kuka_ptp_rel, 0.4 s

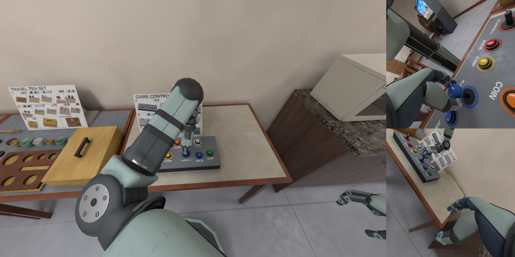R joints 146 78 63 126 67 -24 -81, 392 -259 1132, 0 1 -100, 65 76 0, 53, tips 13 6 105, 20 72 105, 5 72 105, -8 34 55. L joints 112 2 -34 85 -62 -56 -135, 395 299 919, -1 1 -100, 90 43 0, 31, tips 13 -17 105, 22 -60 106, 5 -60 106, -8 -36 47. Torso joints 790. Base. Head 36 49. Camera 118 44 1519, 53 39 -76, 59 -81 0

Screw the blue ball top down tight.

R: PTP_REL {A1 -0.02, A2 0.10, A3 -0.05, A4 -0.12, A5 0.05, A6 -0.03, A7 -0.21}
L: PTP_REL {A1 7.54, A2 14.53, A3 4.05, A4 11.17, A5 6.42, A6 16.74, A7 24.31}
L: GRIP(39.5)
L: SET_thumb({thumb_x -0.6, thumb_y 2.6, thumb_z -0.1})
L: SET_index({index_x -0.7, index_y -5.9, index_z -1.0})
L: SET_middle({middle_x 0.1, middle_y -5.9, middle_z -0.3})
L: SET_ring({ring_x 0.0, ring_y 0.7, ring_z 4.4})
